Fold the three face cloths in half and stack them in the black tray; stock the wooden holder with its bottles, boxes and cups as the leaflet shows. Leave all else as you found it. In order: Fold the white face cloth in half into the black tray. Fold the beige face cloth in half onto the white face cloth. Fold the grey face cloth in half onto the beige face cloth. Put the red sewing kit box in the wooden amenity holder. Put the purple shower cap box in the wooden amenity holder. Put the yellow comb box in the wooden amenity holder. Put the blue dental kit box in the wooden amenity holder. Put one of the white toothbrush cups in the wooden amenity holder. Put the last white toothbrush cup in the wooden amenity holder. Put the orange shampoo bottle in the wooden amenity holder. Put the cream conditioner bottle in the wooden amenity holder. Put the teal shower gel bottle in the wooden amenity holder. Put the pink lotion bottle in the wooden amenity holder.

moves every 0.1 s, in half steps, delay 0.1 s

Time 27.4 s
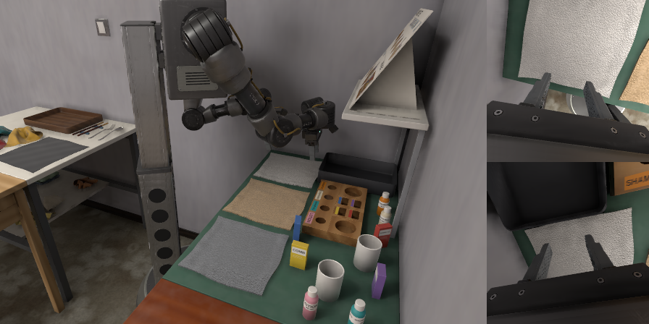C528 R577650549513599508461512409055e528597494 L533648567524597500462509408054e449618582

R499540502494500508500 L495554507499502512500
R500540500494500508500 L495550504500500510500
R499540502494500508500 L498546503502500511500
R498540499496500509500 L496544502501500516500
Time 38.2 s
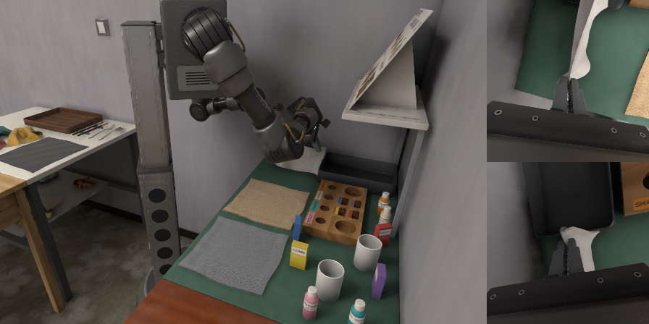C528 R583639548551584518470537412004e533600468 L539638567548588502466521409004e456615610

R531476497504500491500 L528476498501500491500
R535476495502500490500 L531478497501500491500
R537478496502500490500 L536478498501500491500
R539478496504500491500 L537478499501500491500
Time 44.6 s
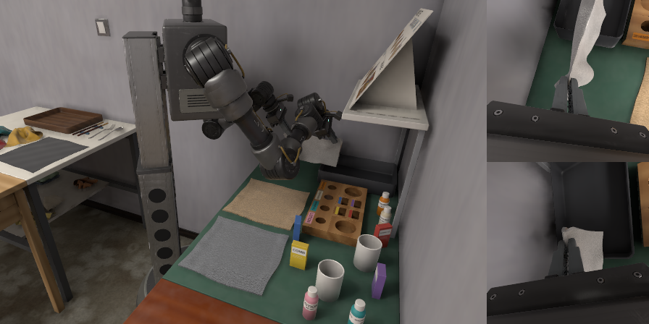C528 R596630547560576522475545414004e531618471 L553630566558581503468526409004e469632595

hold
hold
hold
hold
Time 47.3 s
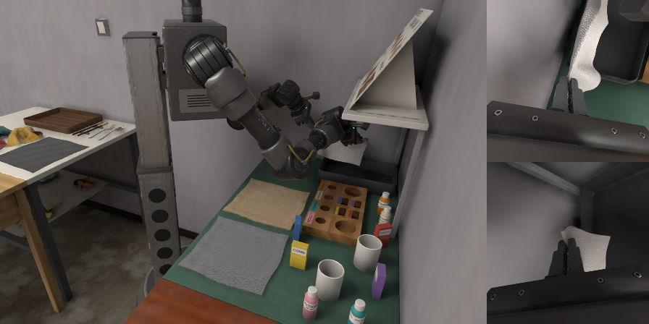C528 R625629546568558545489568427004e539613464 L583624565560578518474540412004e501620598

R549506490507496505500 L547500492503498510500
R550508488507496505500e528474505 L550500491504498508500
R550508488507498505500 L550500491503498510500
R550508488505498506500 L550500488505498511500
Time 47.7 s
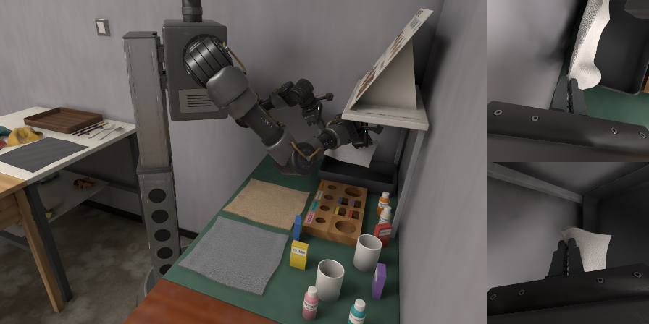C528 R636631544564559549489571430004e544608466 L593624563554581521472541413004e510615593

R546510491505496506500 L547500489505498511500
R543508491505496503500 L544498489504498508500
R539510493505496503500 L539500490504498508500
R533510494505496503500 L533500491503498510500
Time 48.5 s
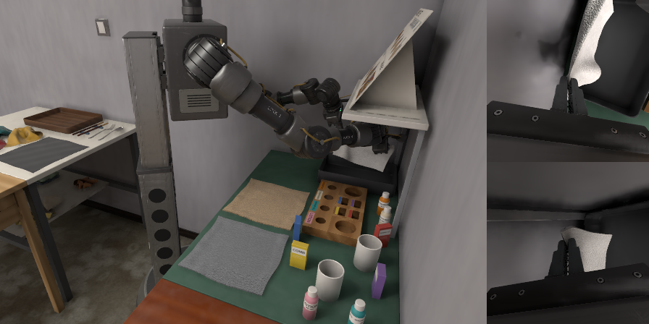C528 R649635541558559556487575435004e553597470 L606625560542586527470542414004e523602586

R502506501494502501500 L498518499503500507500
R500508500493504500500 L497532500503500507500
R499508502491504499500 L496542502504500505500
R500508500491502499500 L493550503504498505500
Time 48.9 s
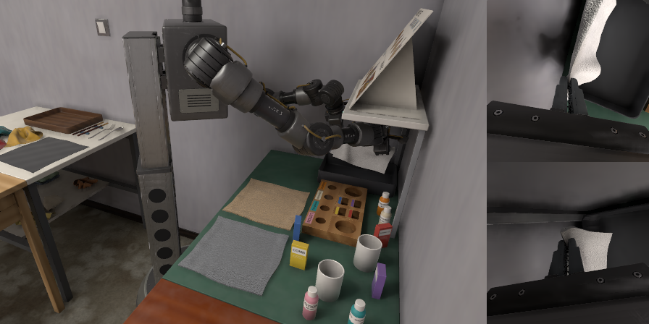C528 R649636541558561553486572432004e554596472 L606629560539588529469542415004e524602585

R499506502493502500500 L493550503501498506500
R498504499 L496534502
R498502499497502500500
hold
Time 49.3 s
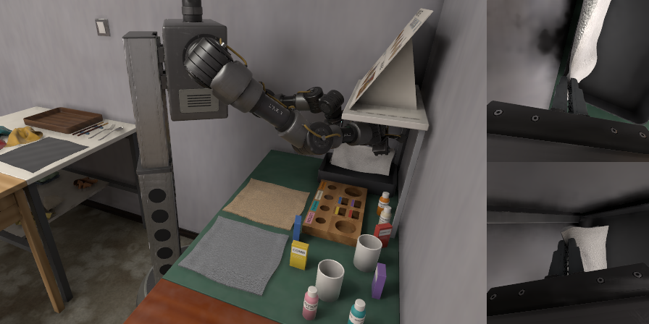C528 R649637541559564550485569429004e554596472 L605638561536588530469542415004e523602586

hold
L498500499
hold
hold
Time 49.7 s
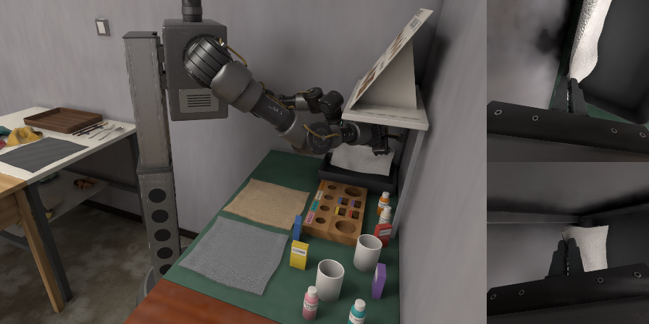C528 R649638541559564549485569429004e554596472 L605638561536588530468542415004e523602586

L498500499
hold
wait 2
R503502507496502499500 L502502504
R506506512490504500500 L504504508
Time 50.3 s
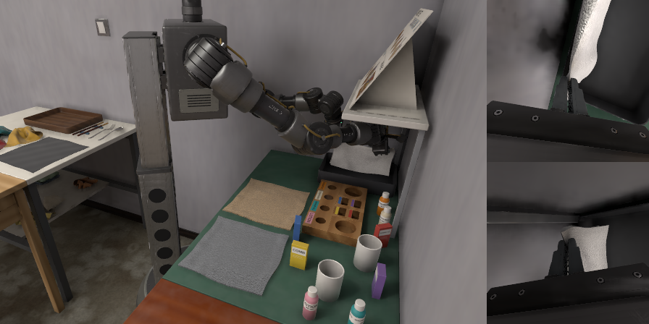C528 R649638541559564549485569429004e554596473 L605638561536588530468542415004e523602586

R505508513486506500500 L505506511
R503508510486506500500 L503508510
R502508504486506500500 L501510506501502498500
R503508500486506500500 L499510502
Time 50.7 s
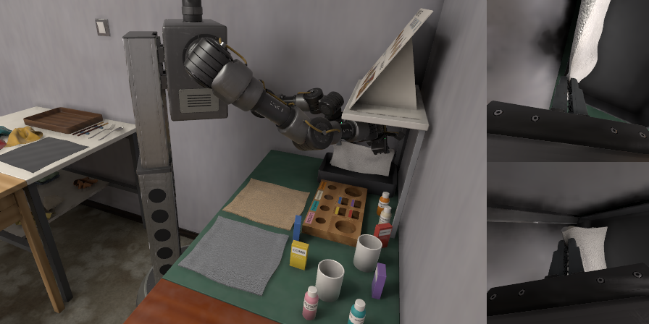C528 R650640543561569540482561423004e555594478 L606640562536588530468542415004e523602587

R501510498486506500500 L500510500
R501510498486506500500 L500510500
R499512492484504501500 L498512496496500502500
R495514487485504504500 L494516491493500503500
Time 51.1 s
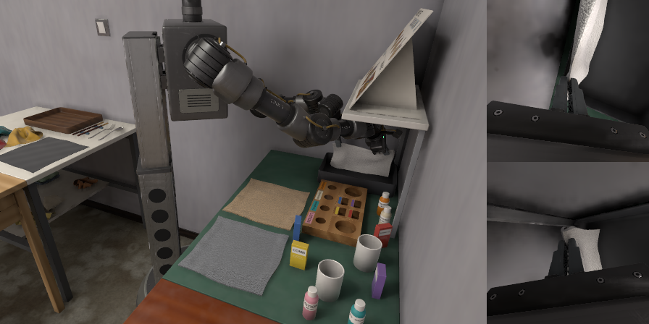C528 R650642543562572531479553418004e555592481 L606642562536588529468541415004e523603588

R491516481485504507500 L491516481492500504500
R489516478485504507500 L489516478492502504500
R488518475485504507500 L488516475492502504500
R490518473485504507500 L488518475492502504500
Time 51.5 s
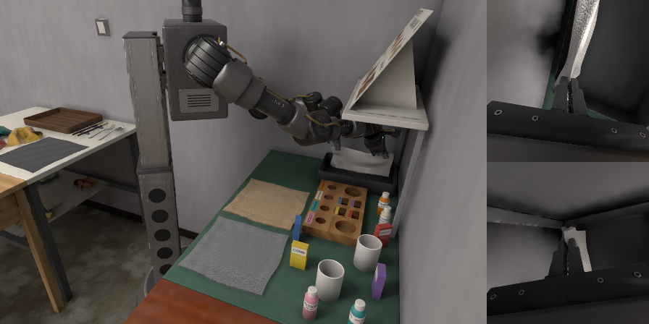C528 R648645538559578522475543414004e555592481 L604646558534591524466535413004e521605585

R490518476488504506500 L488518475492502504500
R492518477490504508500 L489518478492500501500
R491518479493502507500 L489516478493500500500
R491516479493502507500 L489516478494502501500
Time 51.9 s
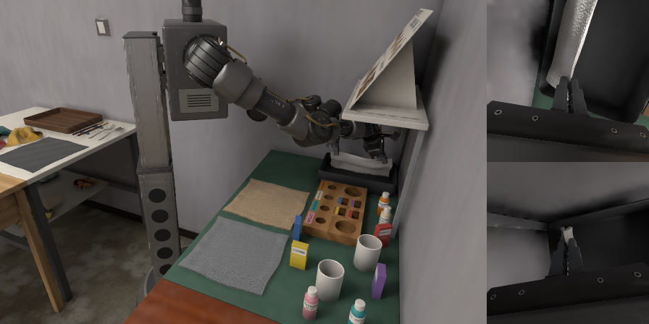C528 R647649534556581515471537412004e555592480 L602649554533592519466531411004e519606583

R490518476491502506500 L489518478493502503500
R492518477491502506500 L489518478493502503500
R491520479491502506500 L491518479493500503500
R489520478493502507500 L491518479494500501500
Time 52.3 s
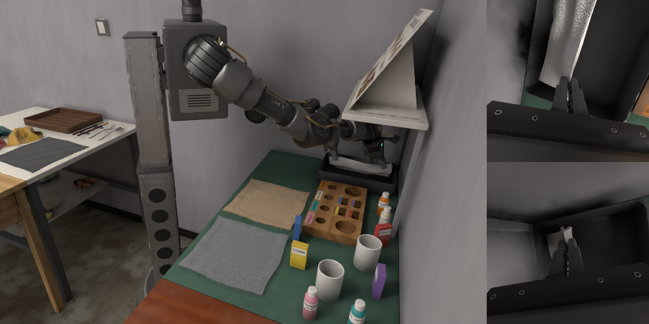C528 R645652530553584510469531410004e555593479 L600652549532594515464527410004e518608581

R490522476497500508500 L491522479494500501500
R490522476501500508500e505500486 L490522476494502501500
R490524476504500508500 L488524475495502504500
R492522477506498509500 L489524478495502504500
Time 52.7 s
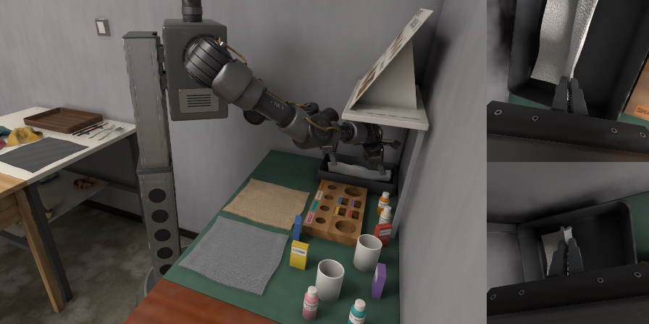C528 R643657525548587509467528410004e555593477 L598657545531594512464523410004e517608579

R492524477505498511500 L491522479494500501500
R492522480503498510500 L489522480494500501500
R491520484498500506500 L491520481
R491518484494502505500 L493518485496500502500
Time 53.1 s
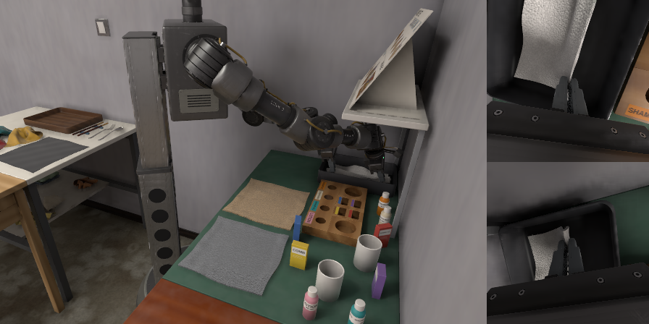C528 R641662520542590512466528410004e555594475 L596662540530595508463520409004e516609577

R493514485490502503500 L495516487
R495512487489502502500 L494514488
R497508493492502501500
hold
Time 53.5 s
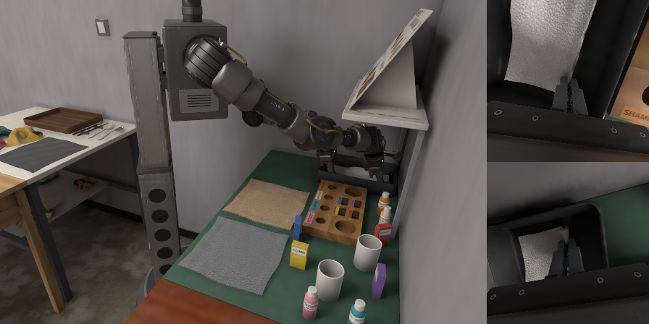C528 R640665518541591507465522409004e555593476 L595665538529595507463518409004e515609576

L498500499
hold
hold
R498500499500500500510 L500500500497500500510
R498500499500500500507 L498500499497500500507
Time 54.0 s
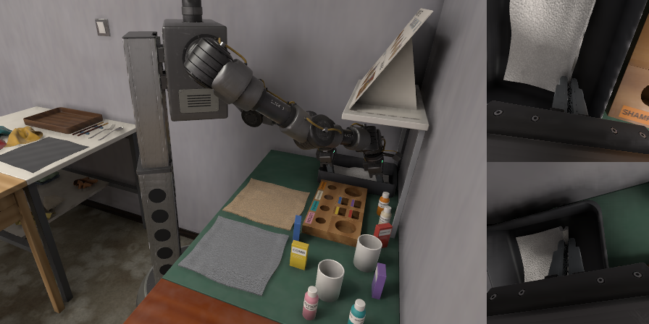C528 R640665518540591506465522409009e555593476 L595665537529595507463518409004e515609576

hold
hold
L500498500500500500497
L500498500500500500494
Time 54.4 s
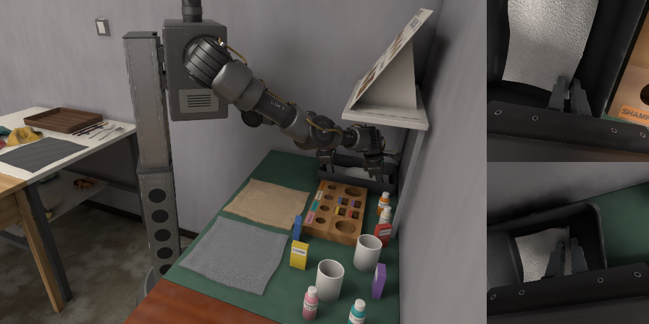C528 R639665518540591506464522409011e555593476 L595665537529595506463517409008e515610576

R500498500500500500511 L500498500500500500514
hold
hold
L501500498
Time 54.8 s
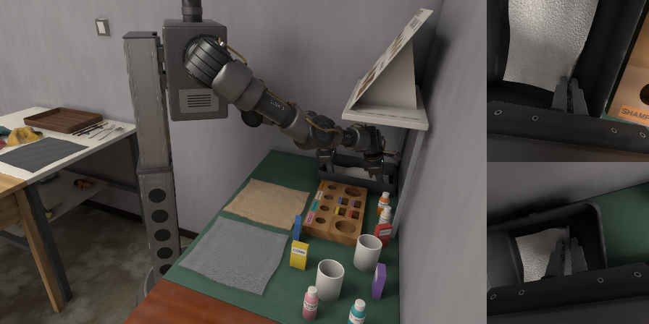C528 R640665518540591506464522409022e555593476 L595665537529595506463517409004e515610576

hold
hold
hold
hold
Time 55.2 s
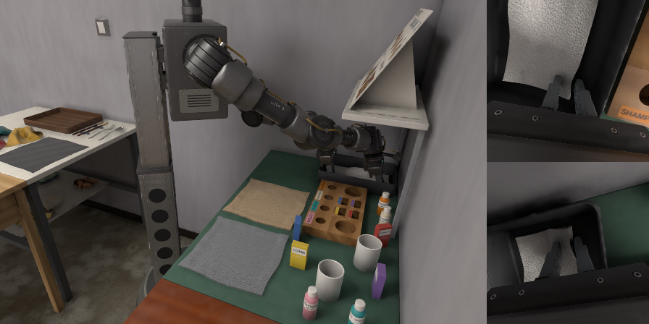C528 R640665518540591506464522409022e555593476 L595665537529595506463517409022e515609576

R498500499
hold
L498498499
R500498500
R500494497 L497496498
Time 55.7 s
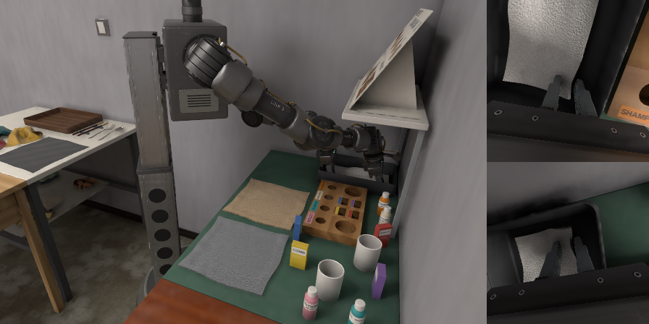C528 R639665517540591506464522409022e555593476 L595665537529595506463517409022e515609576

R497492493 L496494495
R494490491 L497490490
R495486489 L495486489
R495484489500500497500 L495482489
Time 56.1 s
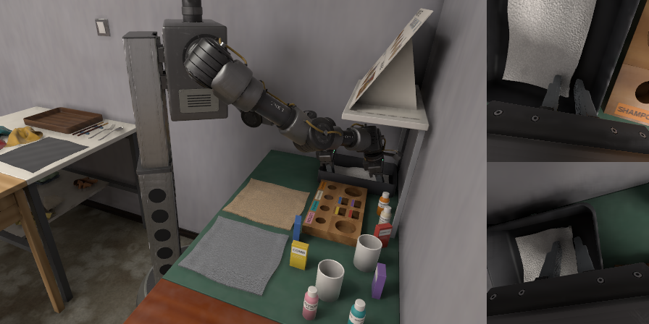C528 R639663516541591506464522409022e554595473 L594663536529595506463517409022e515610575

R497480493499500492500 L496480495500502497500
R497478498499502487500 L497476498498502496500
R496476499499502484500 L494476501498500496500
R493472503501500484503 L495472504501500491500
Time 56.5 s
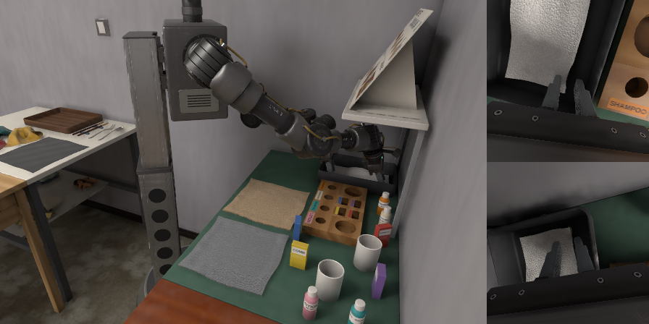C528 R638658515548588505465524409022e552599467 L593658535531595505463517409022e513611575

R491468509505498482500 L494468508508498486500
R492462511509498480500 L492462511511498481504
R489460516511498478500 L490458515512498479500
R490466515510498482500 L490466515509500484500
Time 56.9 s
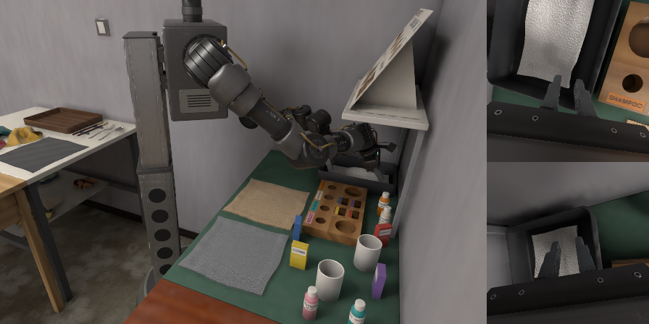C528 R636650517559580510471533410025e548604460 L592651537543590512466528410022e512613581

R494484508
L499498502501500498500
hold
hold
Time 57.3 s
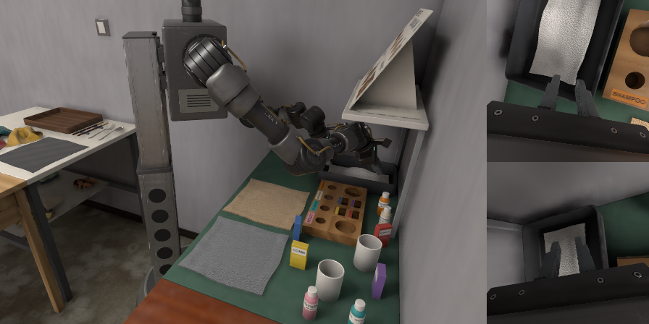C528 R636648518562577512472536411025e547605458 L591649538546588513467530410026e512613584

hold
hold
hold
R472492502506508502508 L486492512506510499507
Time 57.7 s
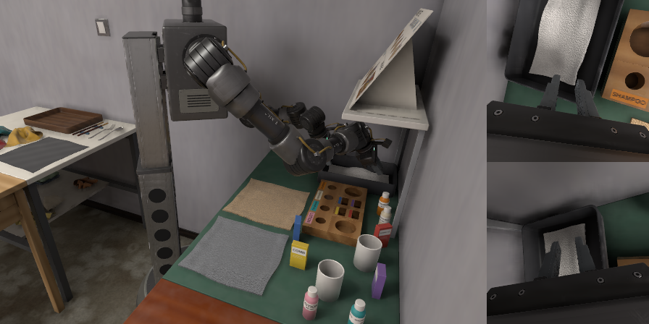C528 R636648518562577512472536411025e547605458 L591649538546588513467530410026e512613583

R444486503512516504515e468530490 L471486524510518500514
R428484506515520506500e457540492 L460484533510522500500
R428484506514522508509e454538502 L461484531510522500520
R428490506514522508500 L463488532512524501500
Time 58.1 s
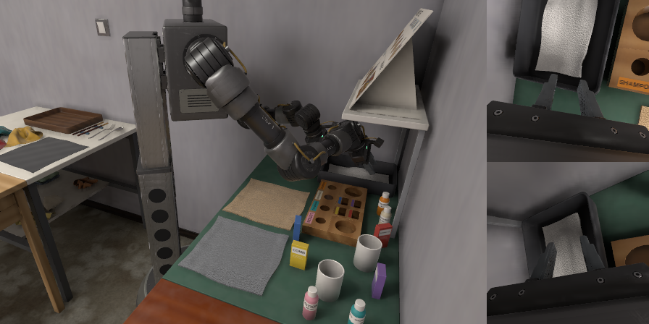C528 R625646519561578512462542418047e539613457 L585646542548587512457535417046e506618588

R431492505514522508507 L465490529512524501508
R431494505514522508500 L464494531512522501500
R428496506514522508500 L462496530513522499500e460524511
R427498507516522509500 L461498531513522499500e457524509
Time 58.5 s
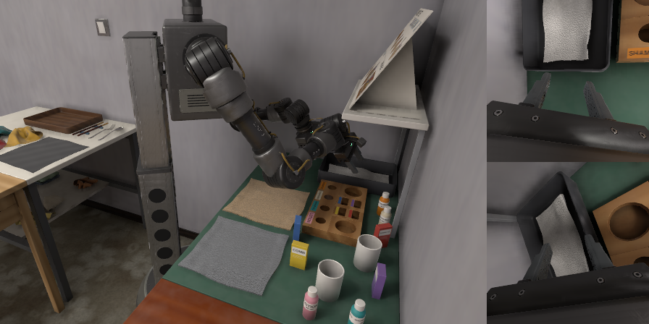C528 R608644520558581511446549431055e528620458 L577644549550586511442542430055e498622591

R427500507516522509500 L461500531512524501500e454522509
R428502506514522508500 L463500532512524501500e453520511
R428504506514522508500 L462502530512524501500
R428504506517522507500 L461504531512524501500
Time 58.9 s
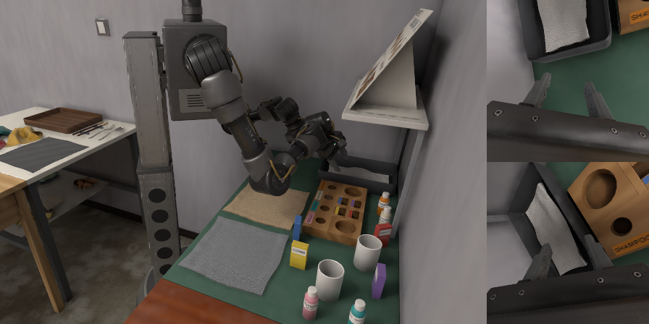C528 R593644521555582511434552446055e519625457 L569644556552585509431548445055e488627593

R427502507517522507500 L461504531512524501500
R425504506514522508500 L461502531513522499500
R425506506514522508500e477510484 L461504531513522499500
R425508506516522509500e478508482 L461506531512524501500
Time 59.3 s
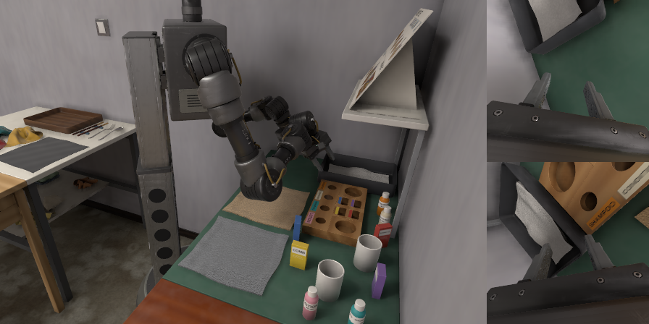C528 R578645523553584512424554464055e514627453 L561645562553584508424552461055e477631596

R425508506516522509500e482506480 L461508531512524501500
R424510508516522509500e489500478 L458508532513524499500
R425512506514522508500e492500477 L460510533513524499500
R425512506514522508500e495498479 L460514533512524501500
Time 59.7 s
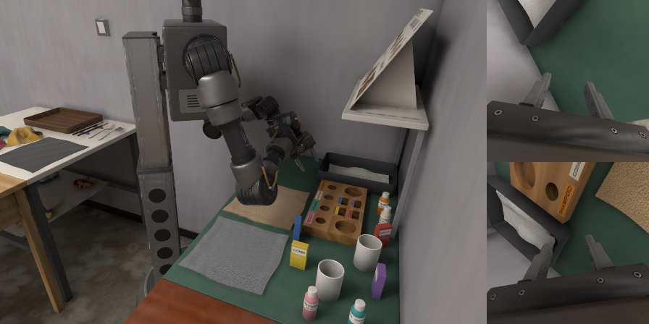C528 R564647524551585513417553481055e511627448 L553646568554584506419554478055e465633598

R429514507514520508500e497498480 L462514530512522501500
R453510504511512505500 L475510519507514500500
R482504502 L491502509
hold
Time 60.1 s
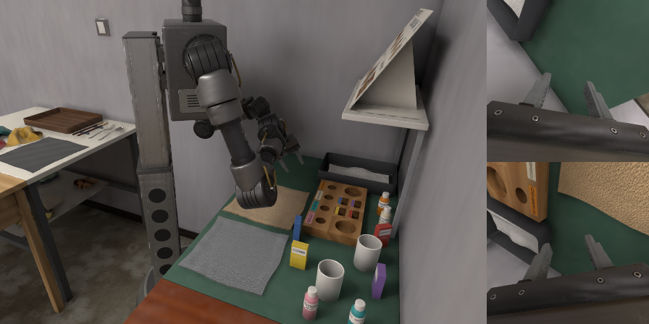C528 R552649525550586515414551495055e511627445 L547648573555584504417555492055e457633599

R502500501499500502500
hold
hold
hold
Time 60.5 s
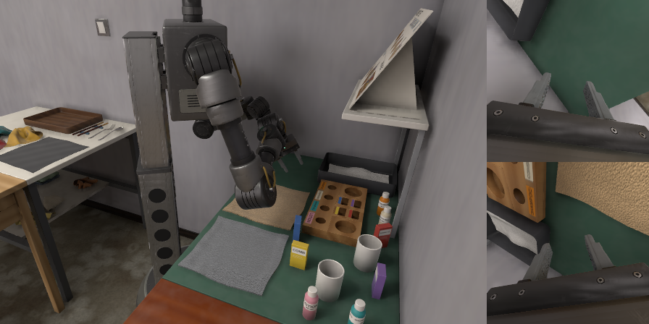C528 R552649525549586515414550494055e511627445 L547648573555584504417555491055e457634599

hold
hold
L502500501
hold
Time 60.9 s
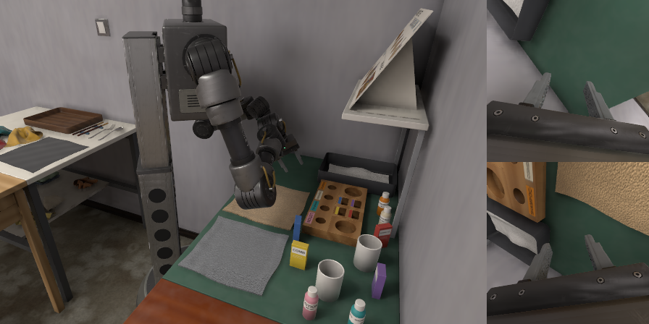C528 R552649525549586515414550494055e511627445 L547648573554584504417555491055e458634599

L500500500
hold
hold
B499500497
B495500487
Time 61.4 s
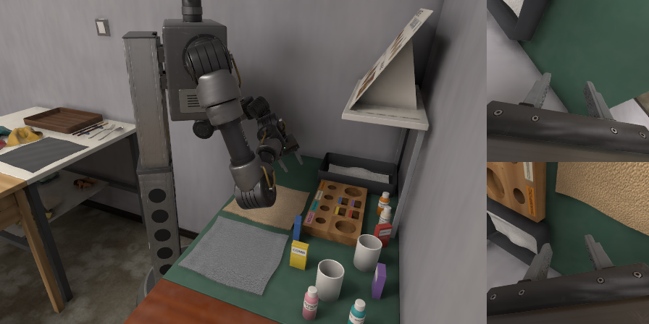C528 R552649524549586514414550495055e510627445 L548648572554584504417555492055e458634599

B490500472
B485501457
R498498496 L498498496 B481501445
B478501437
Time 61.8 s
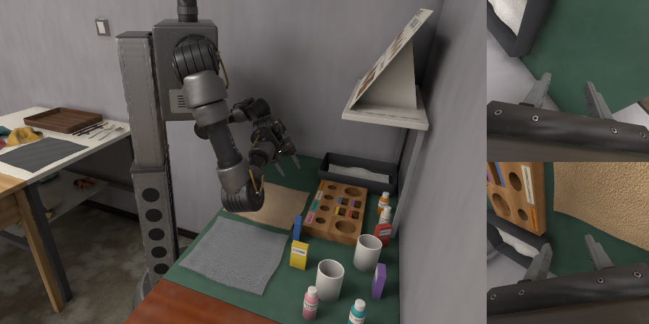C528 R545649509550586508414550506055e495627438 L547648557555584496416555503055e461634596

R498500499 B476502430
R498500499500502500500 L500500500500502500500 B474502425
B474502426
B474502429
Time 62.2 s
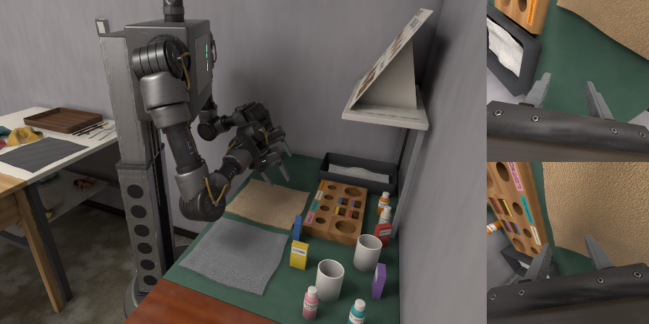C528 R531649489551586497417550524055e466627428 L542648537553584486419555520055e466634590

B476502434
B479501443
B484501455
R503500502 B488501467
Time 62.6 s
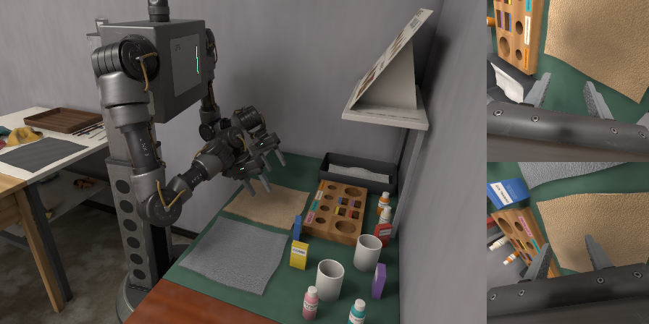C528 R515649475550586489422550538055e440627426 L534648519550584477423555534055e468634585

L502502501 B493501481
R503500502500498500500 L500500503
hold
L502500501500498500500
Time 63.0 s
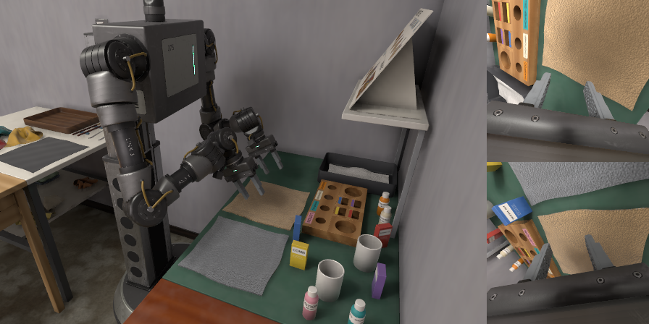C528 R512649472549586487423550540055e435627426 L533648516549584475424555536055e468634584

hold
L500500500
hold
hold
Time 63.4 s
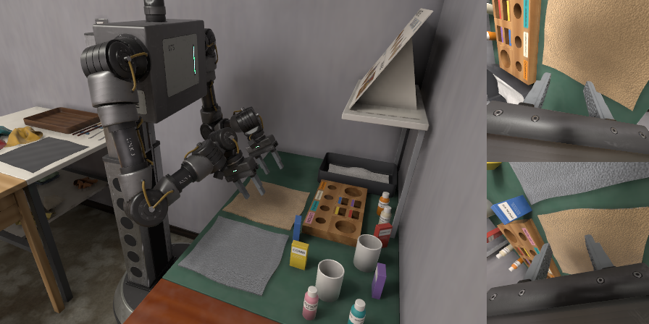C528 R512649472549586487423550540055e436627426 L533648516549584476424555535055e469633585

B500500500
Le513498516
Le528494534
Le538490544
Le539486542
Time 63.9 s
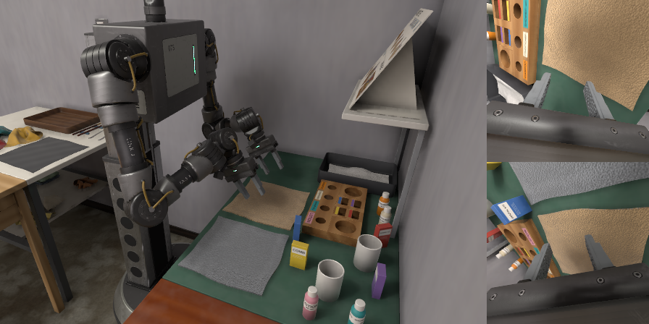C528 R512649472549586487423550540055e436627426 L533648516549584476424555535055e474632590

Le540486540
R503504500502500504500 L501504498502500504500e515494513
R506514499504500512500 L505514496506500512500e469512464
R506524499505500521500 L506524495509500521500e442520425
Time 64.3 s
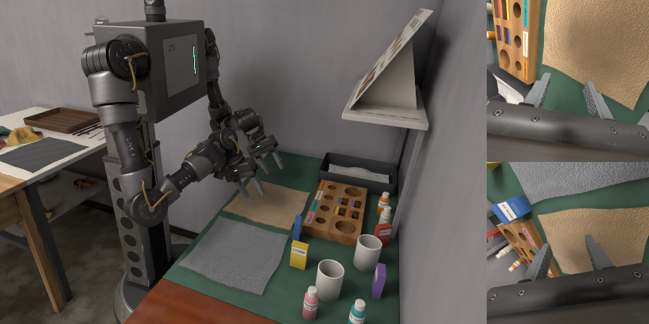C528 R513649472548587488422548540055e434629430 L533649516547585477423553536055e476632592

R504528498506500523500 L507530497513500524500e449516416
R504530498506500523500 L506532499513500524500e471508423
R506530499506500523500 L506532499513500524500e488502433
R506530499506500523500 L506532499511500522500
